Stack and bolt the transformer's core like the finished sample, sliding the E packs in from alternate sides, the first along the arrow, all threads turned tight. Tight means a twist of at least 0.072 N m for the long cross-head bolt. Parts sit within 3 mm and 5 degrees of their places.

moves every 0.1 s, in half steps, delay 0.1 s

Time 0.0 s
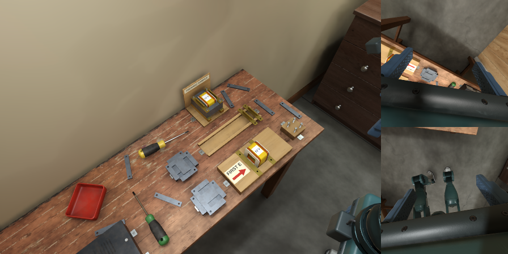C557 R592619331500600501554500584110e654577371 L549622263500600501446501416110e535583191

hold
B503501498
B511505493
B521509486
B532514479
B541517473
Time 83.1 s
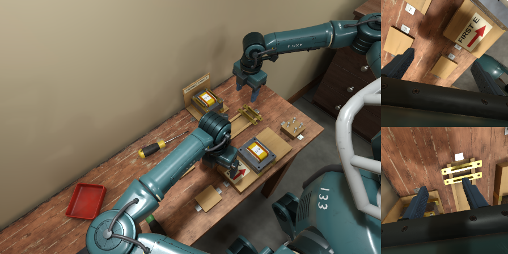C557 R534676398500600501561501421062e608613389 L495675323501600499588498453104e450618260

L381502454500464500500
L381506454498464500500
L381508456498462500500
L381510456500462502500
L381512456500464502500
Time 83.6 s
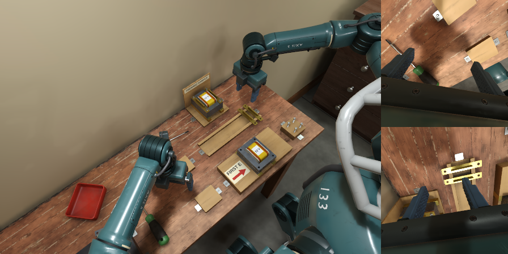C557 R534676398500600501561501421062e608613389 L462676310502600500599498487104e448621235

L381514456500464500500e506504455
L383516455500464500500e507502461
L383520457500464502500e505504475
L390526460500466502500
L402532465500468500500
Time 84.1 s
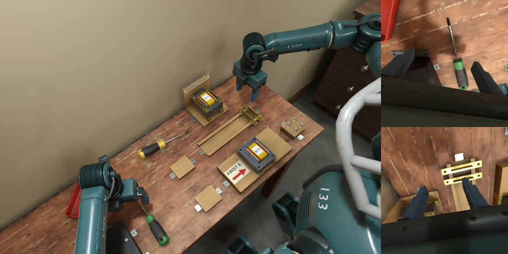C557 R534676398500600501561501421062e608613389 L429681298502600500598498521104e450623226

L428534473500474500500
L460534487500484502500
L485526496
L496512501500498502500
hold
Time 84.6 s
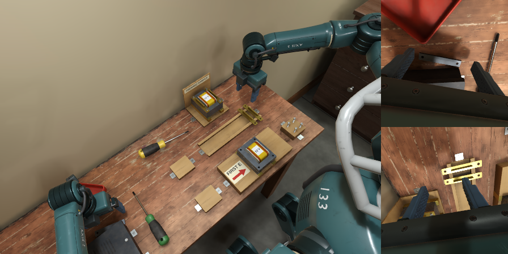C557 R534676398500600501561501421062e608613389 L415689292501600500593498537104e450625227

hold
hold
hold
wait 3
L503512492
L504526483
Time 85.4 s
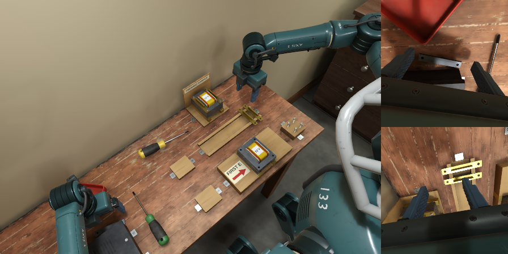C557 R534676398500600501561501421062e608613389 L416690292501600500593499537104e450626226

L502532482500498500500
L500530486
L501526492
L501520496
L500512500
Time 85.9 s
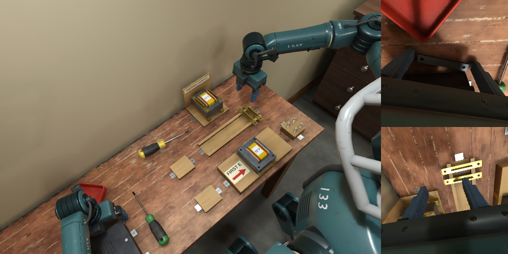C557 R534676398500600501561501421062e608613389 L416698289501600500593499538104e450628224

L500504500500500500482
hold
L500502500500500498500
hold
L500500502
